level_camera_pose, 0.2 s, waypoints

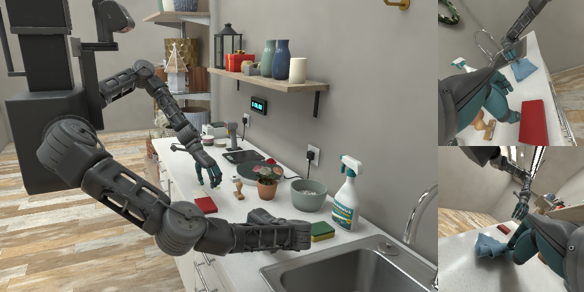R 99 610 877, -33 81 49, -46 -59 66, 0, tips 14 29 124, 18 43 123, 6 45 63, -10 43 55. L -47 548 1113, 13 98 -13, -69 18 70, 52, tips 15 -13 124, 21 -81 125, 4 -81 126, -13 -81 121. Base. Camera 1571, 0 33 94, 100 0 0
R525652469467581549454441566000t500500500i500500500m500500500r500500500 L488637528513598487431518570052t500500500i500500500m500500500r500500500 B500500500

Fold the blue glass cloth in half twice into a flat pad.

R526653467470578555462437568000t503517495i502488494m500500501r500499501 Li500499500r500501500
